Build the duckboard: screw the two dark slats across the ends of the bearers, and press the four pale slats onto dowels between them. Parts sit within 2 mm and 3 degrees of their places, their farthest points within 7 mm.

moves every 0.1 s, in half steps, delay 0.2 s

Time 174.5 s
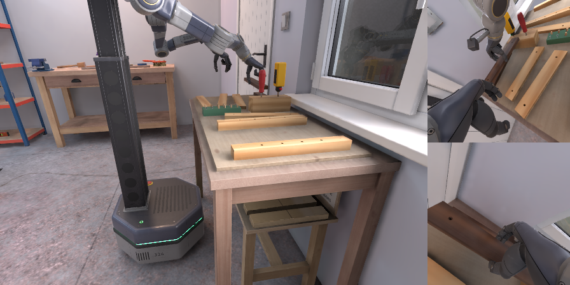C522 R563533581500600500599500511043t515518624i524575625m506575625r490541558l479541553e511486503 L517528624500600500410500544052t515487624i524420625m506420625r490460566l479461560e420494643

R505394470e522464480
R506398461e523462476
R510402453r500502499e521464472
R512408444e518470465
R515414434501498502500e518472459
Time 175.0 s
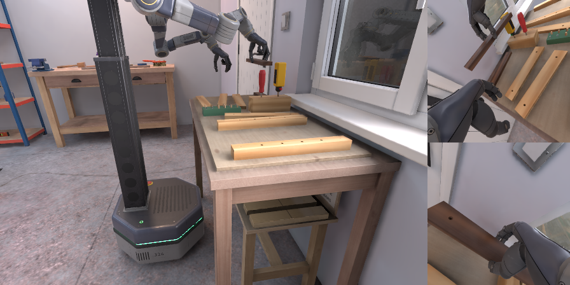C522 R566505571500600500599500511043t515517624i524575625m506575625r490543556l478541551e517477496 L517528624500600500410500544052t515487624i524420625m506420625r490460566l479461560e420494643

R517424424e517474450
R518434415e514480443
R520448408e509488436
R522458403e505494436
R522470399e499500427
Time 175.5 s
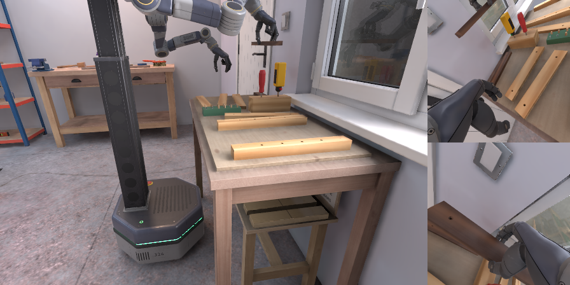C522 R570488551500600500599500512043t515517624i524575625m506575625r490543556l478541551e521471480 L517528624500600500410500544052t515487624i524420625m506420625r490460566l479461560e420494643

R524482396500498500500
R525492394
R523502394
R524512396
R522520399e474520435
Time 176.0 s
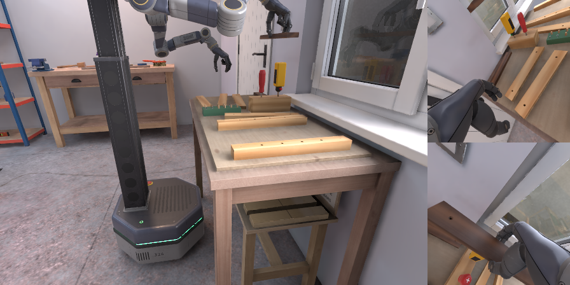C522 R577484522500600500599500513043t515517624i524575625m506575625r490543556l478541551e518474460 L517528624500600500410500544052t515487624i524420625m506420625r490460566l479461560e420494643

R522524399e471520436
R522530399e467526444
R521536401e466528451
R522540403499498498500e465528456
R521542406e466526462
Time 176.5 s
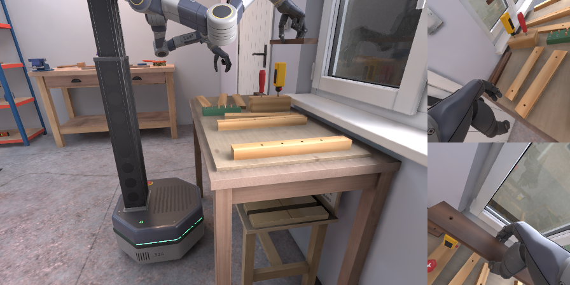C522 R583492494500600500599500513043t515518624i524575625m506575625r490543556l478541551e509481443 L517528624500600500410500544052t515487624i524420625m506420625r490460566l479461560e419494643

R522544408
R522546408500500500500
R520548408
R519552411
R518558415e476514484
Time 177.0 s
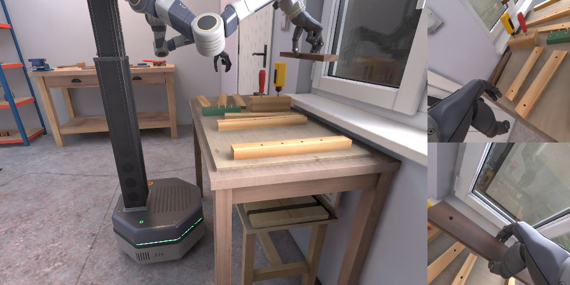C522 R590507466500600500599500514043t515518624i524575625m506575625r490543556l478541551e500489435 L517528624500600500410500544052t515487624i524420625m506420625r490460566l479461560e420494643

R517566422
R515574430
R511584442
R510590453499498498500
R506594465
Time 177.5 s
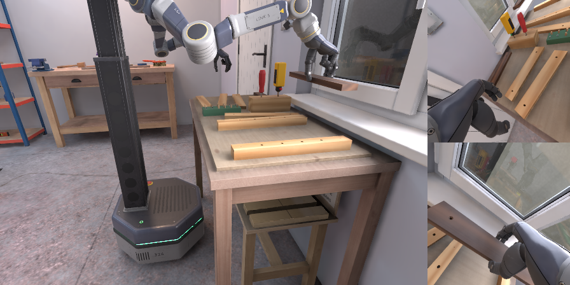C522 R595529446500600500599500514043t515517624i524575625m506575625r490543556l478541551e494494433 L517528623500600500410500544052t515487624i524420625m506420625r490460566l479461560e420494643

R504592477
R501580487e502512510
R500566494500500500500e502508510
R499548496
R498532501
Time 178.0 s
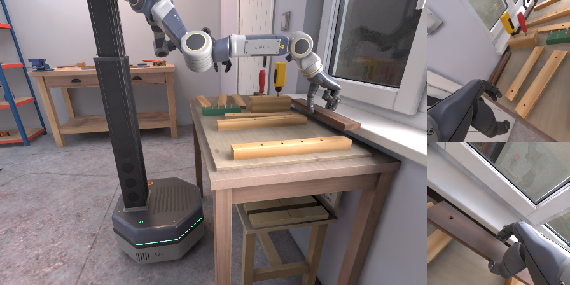C522 R596550441500600500599500515043t515517624i524575625m506575625r490543556l478541551e493499437 L517528623500600500410500544052t515487624i524420625m506420625r490460566l479461560e420494643

R496514501
hold
Rt500519496
hold
hold
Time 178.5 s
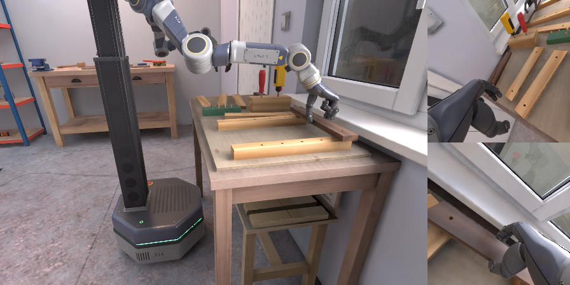C522 R596555441500600500599500515043t515517624i524575625m506575625r490543556l478541551e493501438 L517528623500600500410500544052t515487624i524420625m506420625r490460566l479461560e420494643

hold
hold
R499496503
hold
hold
hold
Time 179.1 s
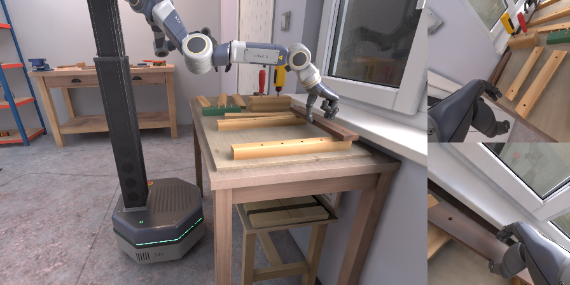C522 R596555441500600500599500515043t515517624i524575625m506575625r490543556l478541551e493500438 L517528623500600500410500544052t515487624i524420625m506420625r490460566l479461560e420494643

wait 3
R496500500498498501500
R496504500496498501500
R497506499
R497506499500502500500
R498506501t502519496m499490497
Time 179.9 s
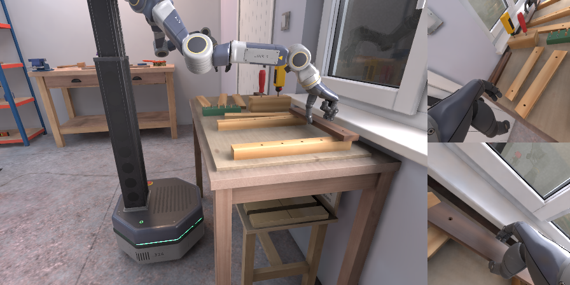C522 R596556441499600498599501516043t515517624i524575625m506575625r490543556l478541551e493500438 L517528623500600500410500544052t515487624i524420625m506420625r490460566l479461560e420494643

R498504501500502500500
hold
hold
hold
hold
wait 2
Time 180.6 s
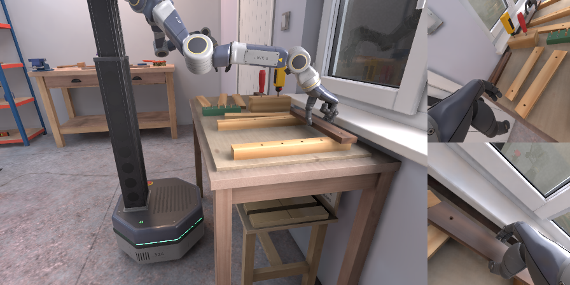C522 R596557441499600499599501515043t515517624i524575625m506575625r490543556l478541551e493501439 L517528623500600500410500544052t515487624i524420625m506420625r490460566l479461560e420494643

hold
R498496501
R498492501
R497492499500498500500
R497496499500496500500
R497500499
R498502501
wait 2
